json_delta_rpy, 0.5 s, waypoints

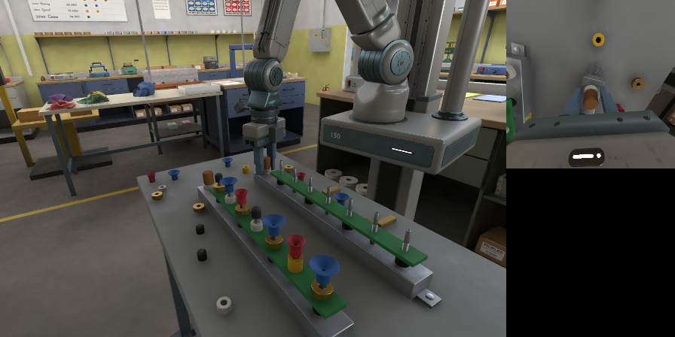R 453 -77 46, 1 0 -100, -99 -16 -1, 35. Base. Camera 887 412 326, -58 -72 -40, -77 64 -4

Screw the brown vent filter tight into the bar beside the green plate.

{"arm": {"position": {"x": 0.3, "y": -0.4, "z": 0.1}, "rotation": {"roll": 0.0, "pitch": 0.1, "yaw": 1.8}, "grip": 0.21}}
